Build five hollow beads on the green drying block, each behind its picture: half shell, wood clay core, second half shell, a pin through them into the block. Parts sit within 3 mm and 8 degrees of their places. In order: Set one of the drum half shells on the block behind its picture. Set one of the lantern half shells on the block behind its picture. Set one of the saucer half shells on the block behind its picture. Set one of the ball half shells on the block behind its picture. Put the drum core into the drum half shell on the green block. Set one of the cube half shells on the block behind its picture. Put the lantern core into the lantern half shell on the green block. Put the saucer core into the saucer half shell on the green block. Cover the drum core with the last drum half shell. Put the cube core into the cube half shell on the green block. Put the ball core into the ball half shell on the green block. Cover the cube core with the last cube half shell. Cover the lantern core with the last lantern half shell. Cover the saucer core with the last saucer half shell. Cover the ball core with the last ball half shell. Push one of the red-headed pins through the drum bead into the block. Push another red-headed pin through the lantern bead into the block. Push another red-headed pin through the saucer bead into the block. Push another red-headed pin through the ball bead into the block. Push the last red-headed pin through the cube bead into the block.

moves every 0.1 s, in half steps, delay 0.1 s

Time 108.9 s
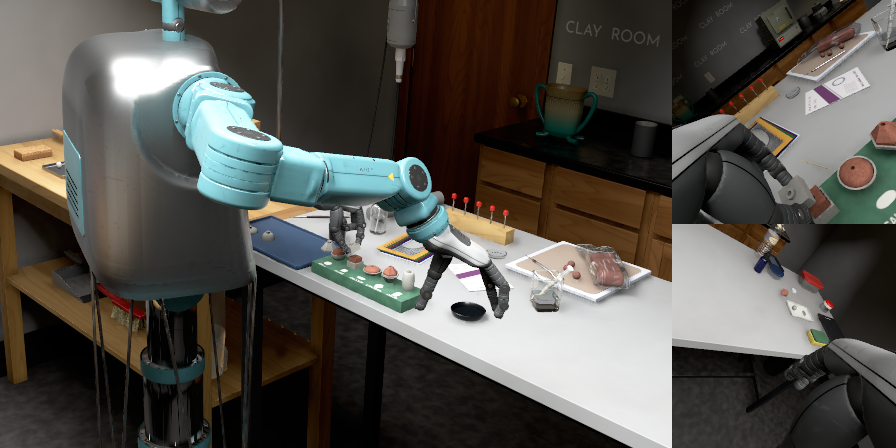C520 R552650570500600500600500499096t515488623i521606624m504606625e472584526 L515686718523597498426517435011t515471625i515434625m507456567e435641756

hold
L500500500502500499500
hold
hold
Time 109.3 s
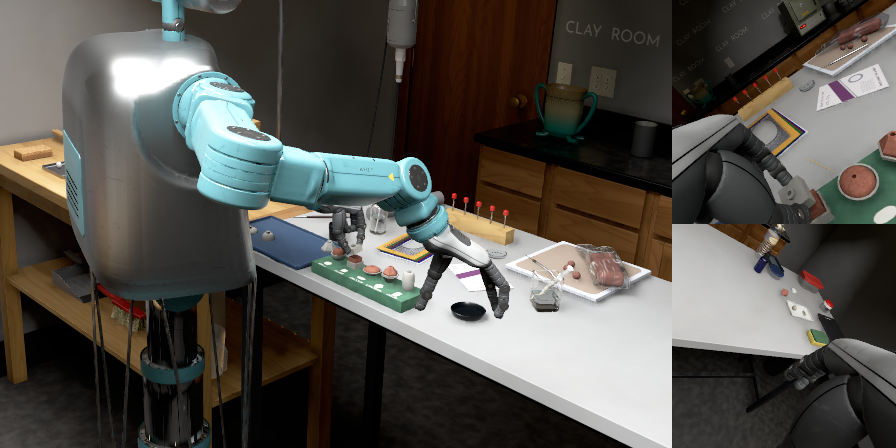C520 R552650570500600500600500499096t515488623i521606624m504606625e472584526 L515686718524597500430517430011t515471625i515434625m507456567e435642754

hold
L500504497502502499500
L499506496
L499508496
L502508499
